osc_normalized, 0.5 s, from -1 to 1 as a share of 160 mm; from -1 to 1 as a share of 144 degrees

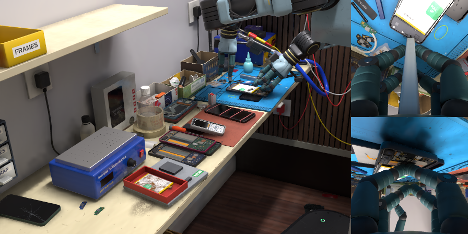R 378 -23 41, 54 47 -70, -66 75 -1, 0, tips 17 -9 128, 19 1 126, -19 6 130, -19 -4 129. L 509 16 80, 9 5 -99, -69 72 -3, 7, tips 19 13 131, 19 -10 131, -19 -5 130, -19 5 130. Base. Camera -528 1255 645, 66 -62 -42, -70 -71 -5

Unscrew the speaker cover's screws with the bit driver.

[0.000, 0.000, 0.000, 0.000, 0.000, 0.000, 1.00, 0.000, 0.000, 0.000, 0.000, 0.000, 0.000, 0.000, 0.000, 0.000, 0.000, 0.000, 0.000, 0.009, 0.001, 0.048, 0.000, 0.000, 0.000, 1.00, 0.000, 0.000, 0.000, 0.000, 0.000, 0.000, 0.000, 0.000, 0.000, 0.000, 0.000, 0.000, 0.000, 0.000, 0.000]
